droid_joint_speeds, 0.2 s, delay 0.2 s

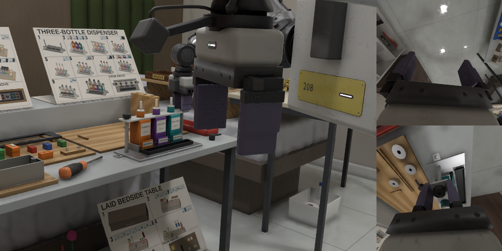R joints 49 122 -82 120 96 -57 159, 183 -610 127, 0 0 -100, -31 95 0, 32. L joints 107 60 -96 102 100 -97 42, 506 347 294, 0 0 -100, 0 -100 0, 94. Torso joints 303. Base. Camera 719 740 400, -37 -90 -23, -93 38 4

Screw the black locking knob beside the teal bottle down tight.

[0.03, 0.00, -0.01, 0.00, -0.02, -0.02, -2.13, 0.66, 0.00, 0.00, 0.00, 0.00, 0.00, 0.00, 0.00, 0.00, 0.001, 0.000, 0.000, 0.00]
